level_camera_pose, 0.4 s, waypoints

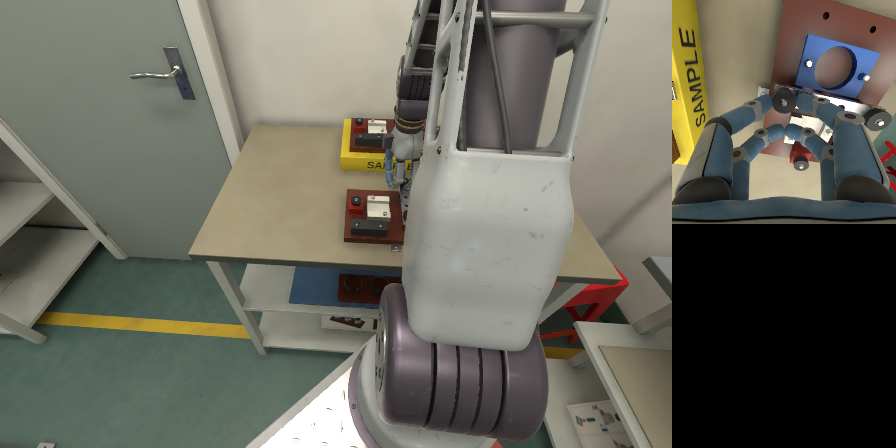R 157 468 574, 0 100 1, 17 1 -99, 24, tips 18 -19 147, 18 21 147, -18 8 142, -18 -7 143. Base. Camera 543, 0 74 67, 100 0 0
R539617393500600501517501401024t500500500i500500500m500500500r500500500 B500500500

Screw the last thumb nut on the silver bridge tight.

R541617390500600501585500447034t500495499i500504499m500504500r500496500
